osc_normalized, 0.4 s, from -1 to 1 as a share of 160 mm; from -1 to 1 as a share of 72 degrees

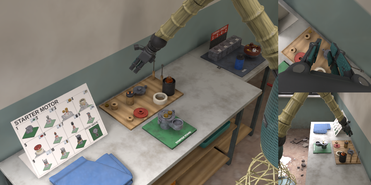R 799 -458 240, 53 -15 -83, -28 -96 0, 30. Camera 689 1177 1358, 4 -78 -62, -100 -5 0

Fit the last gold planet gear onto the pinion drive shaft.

[0.534, 0.229, -0.097, -0.004, -0.004, 0.053, 0.51]
